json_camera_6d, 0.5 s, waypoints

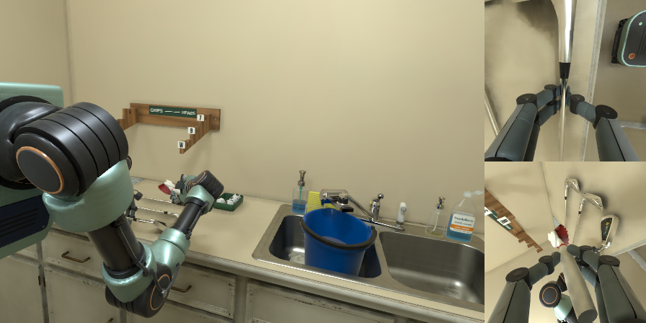R -226 103 1000, -55 14 82, -17 95 -27, 6, tips 0 -14 145, 12 10 146, -12 9 146. L -438 226 1086, -1 94 34, -36 31 -88, 0, tips 0 2 141, 12 -2 144, -12 -1 144. Base. Camera 510, 6 -98 -21
{"right": {"position": [-0.226, 0.103, 1.000], "rotation": [0.818, 0.286, 0.499, -0.167, 0.948, -0.271], "gripper": 0.006, "thumb": [0.000, -0.014, 0.145], "index": [0.012, 0.010, 0.146], "middle": [-0.012, 0.009, 0.146]}, "left": {"position": [-0.438, 0.226, 1.086], "rotation": [0.934, 0.127, -0.334, -0.358, 0.311, -0.880], "gripper": 0.000, "thumb": [0.000, 0.002, 0.141], "index": [0.012, -0.002, 0.144], "middle": [-0.012, -0.001, 0.144]}, "base": [0.000, 0.000, 0.000]}

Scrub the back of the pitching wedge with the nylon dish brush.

{"right": {"position": [-0.218, 0.158, 0.985], "rotation": [0.784, 0.422, 0.455, -0.285, 0.897, -0.339], "gripper": 0.000, "thumb": [0.000, 0.009, 0.133], "index": [0.012, -0.011, 0.135], "middle": [-0.012, -0.009, 0.137]}, "left": {"position": [-0.439, 0.239, 1.087], "rotation": [0.934, 0.127, -0.334, -0.357, 0.310, -0.881], "gripper": 0.000, "thumb": [0.000, -0.013, 0.132], "index": [0.012, 0.010, 0.137], "middle": [-0.012, 0.012, 0.137]}, "base": [0.000, 0.000, 0.000]}
